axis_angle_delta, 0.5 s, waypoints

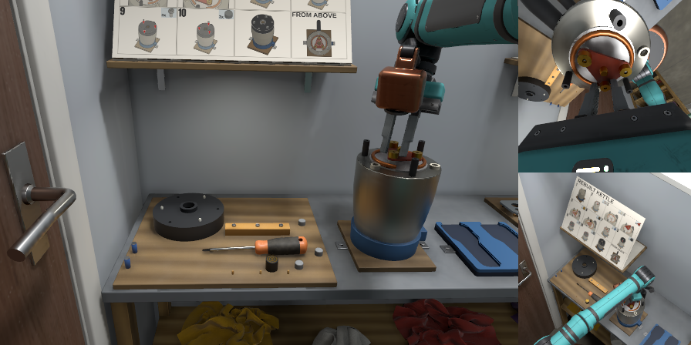R 449 99 226, -33 10 -94, -30 -95 0, 23. Base. Camera -226 185 451, 89 22 -41, 25 -97 3

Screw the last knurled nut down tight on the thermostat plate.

position: 0.0 -0.1 0.0; rotation: -0.02 0.04 -1.00 2.9; gripper: 0.9
